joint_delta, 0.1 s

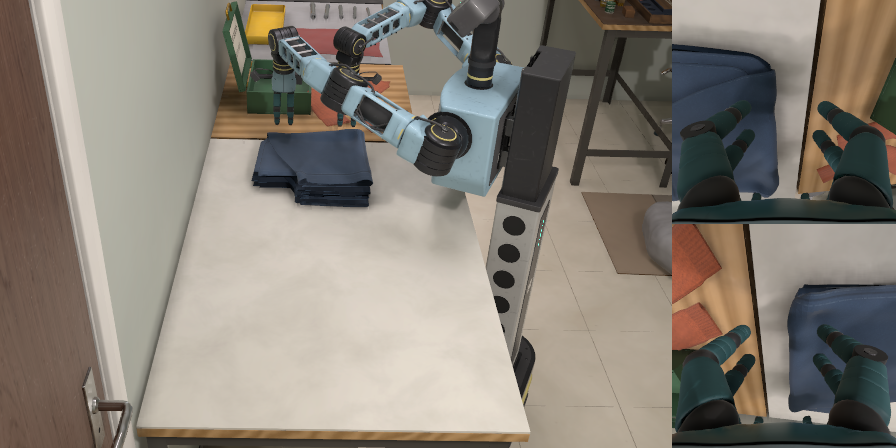R joints 120 29 -109 105 -70 85 134, 439 -95 927, 5 -9 -99, -44 89 -10, 69, tips 19 -43 131, 19 42 131, -19 42 131, -19 -42 131. L joints 105 -8 -108 32 -64 86 -25, 597 -21 927, 5 -9 -99, 44 -89 10, 69, tips 18 43 131, 19 -42 131, -19 -42 131, -19 42 131. Torso joints 577. Base. Camera -351 1745 1914, 33 -76 -56, -91 -42 3

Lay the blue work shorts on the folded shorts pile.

R519495515486531519493508t500496500i500504500m500505500r500495500 L519495506482505536492509t500504500i500495500m500495500r500505500 B500500500
